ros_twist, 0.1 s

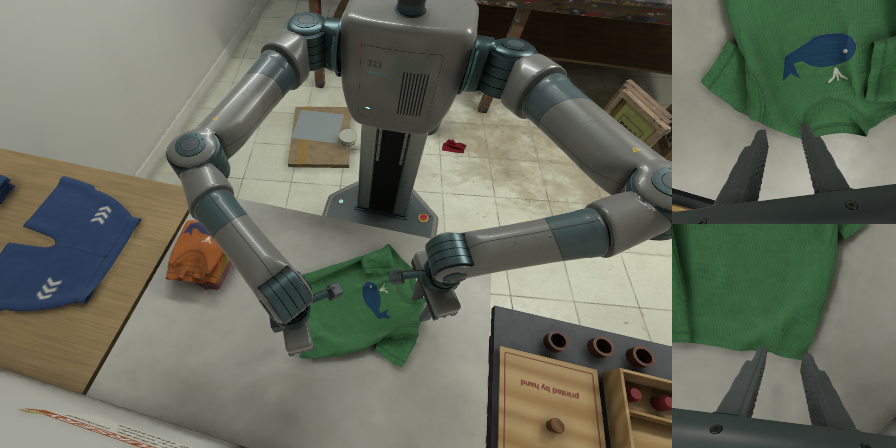R 713 -83 73, 0 0 -100, 88 47 0, 42. L 579 166 72, 0 0 -100, -88 -47 0, 40. Base. Camera 882 56 875, -50 -15 -85, -25 97 -2

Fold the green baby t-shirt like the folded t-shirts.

right_twist: {linear: {x: -0.003, y: -0.002, z: -0.082}, angular: {x: 0.00, y: 0.00, z: 0.00}}
right_gripper: {position: 0.042}
left_twist: {linear: {x: 0.007, y: -0.006, z: -0.085}, angular: {x: 0.00, y: 0.01, z: -0.06}}
left_gripper: {position: 0.040}
cmd_vel: {linear: {x: 0.000, y: 0.000}, angular: {z: 0.00}}
